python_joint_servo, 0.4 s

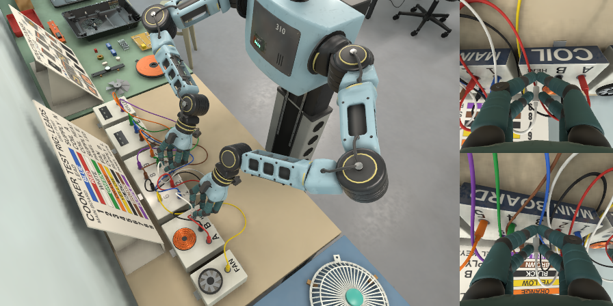R joints 72 21 -105 103 31 -67 -5, 487 9 88, 56 14 -82, -25 97 0, 0, tips 18 -4 131, 19 8 131, -19 11 132, -19 -12 132. L joints 75 57 -107 118 -146 57 170, 483 196 87, 51 -4 -86, 5 100 -2, 0, tips 19 7 130, 19 -6 130, -19 -12 131, -19 11 131. Torso joints 785. Base. Camera 663 572 912, -36 -48 -80, -83 55 4
right.servo_j([1.263, 0.372, -1.836, 1.797, 0.547, -1.162, -0.079])
right.gripper.move(0.000)
right.move_thumb(0.018, -0.004, 0.131)
right.move_index(0.019, 0.008, 0.131)
right.move_middle(-0.019, 0.011, 0.132)
right.move_ring(-0.019, -0.012, 0.132)
left.servo_j([1.303, 0.993, -1.869, 2.062, -2.540, 1.001, 2.967])
left.gripper.move(0.000)
left.move_thumb(0.019, 0.007, 0.130)
left.move_index(0.019, -0.006, 0.130)
left.move_middle(-0.019, -0.012, 0.131)
left.move_ring(-0.019, 0.011, 0.131)
torso.move(0.785)
base.move(0.000, 0.000, 0.000)

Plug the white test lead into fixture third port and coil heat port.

right.servo_j([1.252, 0.372, -1.843, 1.790, 0.529, -1.150, -0.071])
right.move_thumb(0.018, 0.000, 0.129)
right.move_index(0.019, 0.001, 0.128)
right.move_middle(-0.019, 0.003, 0.129)
right.move_ring(-0.019, -0.003, 0.129)
left.servo_j([1.271, 0.994, -1.846, 2.049, -2.552, 0.992, 2.960])
left.move_thumb(0.019, 0.004, 0.129)
left.move_index(0.019, -0.002, 0.129)
left.move_middle(-0.019, -0.004, 0.128)
left.move_ring(-0.019, 0.003, 0.129)
